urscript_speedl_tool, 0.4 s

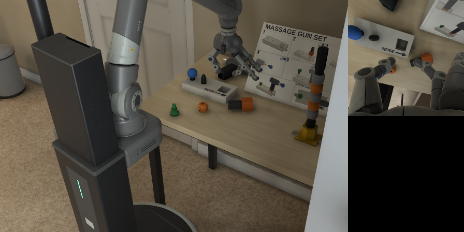R 165 845 1459, 1 100 9, 92 3 -40, 46, tips 0 -40 175, 30 123 159, 0 30 177, -30 124 157. Base. Camera 992, -4 59 81, 100 6 0

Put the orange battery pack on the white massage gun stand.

speedl(in_tool([-0.023, 0.012, 0.001, -0.19, 0.10, 0.67]), a=5)
rq_move(169)
set_thumb([0.000, -0.021, 0.005])
set_index([0.000, 0.005, -0.004])
set_middle([0.000, 0.043, 0.010])
set_ring([0.000, 0.005, -0.007])
set_base([0.000, 0.000, 0.000])
